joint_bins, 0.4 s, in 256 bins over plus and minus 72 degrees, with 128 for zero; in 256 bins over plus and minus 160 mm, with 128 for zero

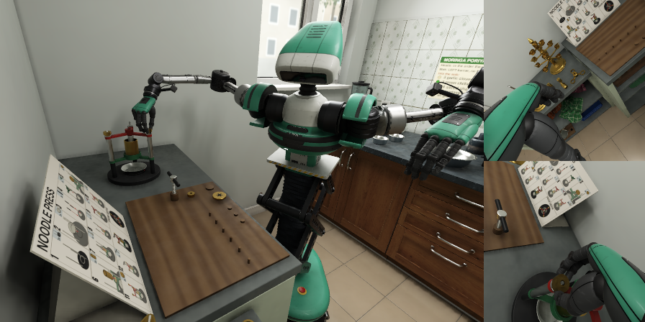R joints 60 114 -54 94 127 -60 -39, 387 -564 233, 0 0 -100, 95 30 0, 21, tips 13 29 124, 24 65 125, 6 64 124, -10 40 60, -21 40 55. L joints 79 123 -48 121 128 -72 -25, 322 411 322, 1 0 -100, -87 50 -1, 96, tips 15 12 123, 21 -106 124, 4 -106 125, -13 -107 122, -28 -104 102. Torso joints 230. Base. Camera 1003 339 539, -77 -51 -39, -57 82 5

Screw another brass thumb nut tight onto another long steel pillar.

100 150 140 151 97 156 215 16 129 123 130 129 132 129 128 130 128 128 129 127 128 129 126 128 128 128 128 128 128 128 255 128 128 128 128 128 128 128 128 128 128 128 128 128 128 128 128 128 128 128
